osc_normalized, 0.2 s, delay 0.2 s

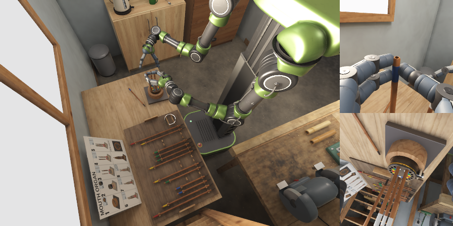R 464 -379 936, 18 66 -73, -91 -18 -38, 126, tips 0 -75 146, 12 74 147, -12 74 147. L 503 -186 1075, 74 -67 -6, -67 -74 2, 3, tips 0 10 145, 12 -11 146, -12 -10 147. Base. Camera 559 502 1911, -12 -43 -90, -96 28 0

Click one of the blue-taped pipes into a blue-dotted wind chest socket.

[0.000, 0.000, 0.000, 0.000, 0.000, 0.000, -1.00, 0.000, 0.000, 0.000, 0.000, 0.000, 0.000, 0.000, 0.000, 0.000, -0.005, -0.004, 0.001, 0.000, 0.000, 0.000, 1.00, 0.000, 0.000, 0.000, 0.000, 0.000, 0.000, 0.000, 0.000, 0.000, 0.000, 0.000, 0.000]
